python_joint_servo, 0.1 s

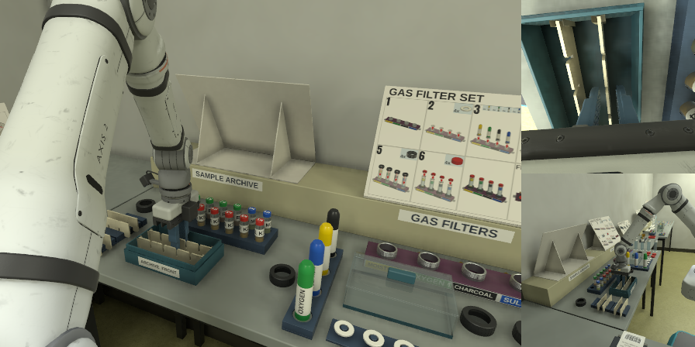R joints -37 39 104 0 36 -66, 484 324 30, 0 1 -100, 98 22 0, 20. Torso joints 524. Camera 42 -227 486, 75 54 -37, 60 -80 3
arm.servo_j([-0.650, 0.687, 1.820, 0.008, 0.631, -1.147])
arm.gripper.move(0.020)
torso.move(0.524)

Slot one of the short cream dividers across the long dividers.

arm.servo_j([-0.654, 0.636, 1.814, 0.007, 0.688, -1.142])
